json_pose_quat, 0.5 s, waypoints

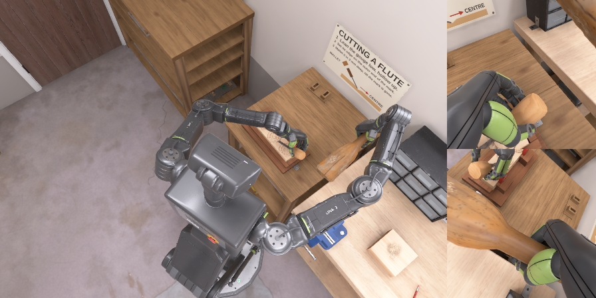R 592 -311 1095, -18 -37 -91, 26 88 -40, 0, tips 14 46 120, 21 47 124, 4 42 121, -12 47 122, -27 47 108. L 469 -104 981, -28 -36 -89, -88 45 10, 32, tips 15 -21 125, 21 -69 125, 4 -67 125, -13 -63 122, -27 -65 109. Base. Camera -173 -203 2278, 33 26 -91, 59 -81 -2
{"right": {"position": [0.592, -0.311, 1.095], "rotation": [0.061, -0.145, -0.968, 0.198], "gripper": 0.000, "thumb": [0.014, 0.046, 0.120], "index": [0.021, 0.047, 0.124], "middle": [0.004, 0.042, 0.121], "ring": [-0.012, 0.047, 0.122], "little": [-0.027, 0.047, 0.108]}, "left": {"position": [0.469, -0.104, 0.981], "rotation": [0.222, 0.516, -0.824, 0.078], "gripper": 0.032, "thumb": [0.015, -0.021, 0.125], "index": [0.021, -0.069, 0.125], "middle": [0.004, -0.067, 0.125], "ring": [-0.013, -0.063, 0.122], "little": [-0.027, -0.065, 0.109]}, "base": [0.000, 0.000, 0.000]}

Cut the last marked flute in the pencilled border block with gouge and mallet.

{"right": {"position": [0.590, -0.311, 1.097], "rotation": [0.072, -0.143, -0.968, 0.196], "thumb": [0.025, 0.080, 0.100], "index": [0.016, 0.011, 0.098], "middle": [0.005, 0.036, 0.117]}, "left": {"position": [0.469, -0.104, 0.982], "gripper": 0.017, "thumb": [0.019, -0.059, 0.110], "index": [0.020, -0.049, 0.119], "middle": [0.005, -0.057, 0.121], "ring": [-0.012, -0.058, 0.119]}}
